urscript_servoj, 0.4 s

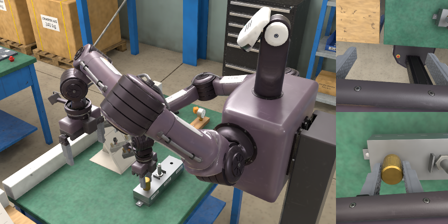R joints 74 3 -96 69 -77 -12 150, 473 35 83, 0 0 -100, 8 -100 0, 32. L joints -18 141 29 105 -76 46 132, 449 310 444, 0 0 -100, 0 -100 0, 110. Torso joints 817. Base. Camera -197 805 1064, 49 -68 -54, -82 -57 -2
servoj([1.2903, 0.0584, -1.6797, 1.1968, -1.3479, -0.2169, 2.6202]) # right
rq_move(181) # right
servoj([-0.3106, 2.4583, 0.5065, 1.8269, -1.3315, 0.8025, 2.3044]) # left
rq_move(0) # left
set_torso([0.817])
set_base([0.000, 0.000, 0.0000])

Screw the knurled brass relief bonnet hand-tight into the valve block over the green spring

servoj([1.2867, 0.0587, -1.6737, 1.1956, -1.3528, -0.2207, 2.6501]) # right
rq_move(147) # right
servoj([-0.3098, 2.4580, 0.5071, 1.8283, -1.3319, 0.8023, 2.3055]) # left
